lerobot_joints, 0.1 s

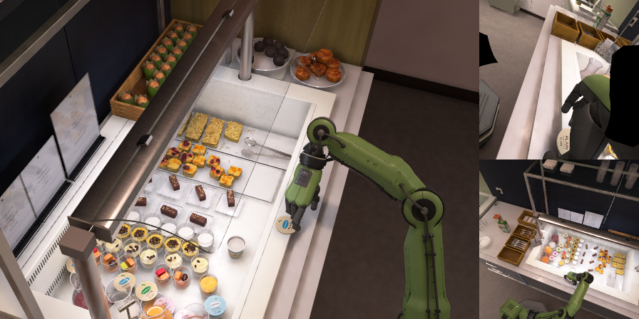R joints -8 141 61 104 110, 390 -367 231, -15 7 -99, 42 91 0, 41, tips 15 8 117, 15 85 118, 6 43 75, -10 40 66. Torso joints 142. Camera 469 440 1283, 8 -67 -73, -98 -17 5
{"j1.pos": -8.5, "j2.pos": 141.5, "j3.pos": 61.5, "j4.pos": 104.3, "j5.pos": 110.5, "grip.pos": 43, "thumb_x.pos": 15.2, "thumb_y.pos": 8.4, "thumb_z.pos": 116.9, "index_x.pos": 14.7, "index_y.pos": 84.9, "index_z.pos": 117.7, "middle_x.pos": 5.9, "middle_y.pos": 43.4, "middle_z.pos": 74.6, "ring_x.pos": -10.1, "ring_y.pos": 40.2, "ring_z.pos": 66.1, "t1.pos": 142.5}

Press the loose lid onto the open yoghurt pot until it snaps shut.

{"j1.pos": -10.4, "j2.pos": 141.4, "j3.pos": 60.8, "j4.pos": 100.6, "j5.pos": 112.9, "grip.pos": 42, "thumb_x.pos": 15.4, "thumb_y.pos": 8.7, "thumb_z.pos": 116.7, "index_x.pos": 14.3, "index_y.pos": 85.0, "index_z.pos": 118.1, "middle_x.pos": 5.9, "middle_y.pos": 43.4, "middle_z.pos": 74.7, "ring_x.pos": -10.0, "ring_y.pos": 40.2, "ring_z.pos": 66.0, "t1.pos": 142.5}
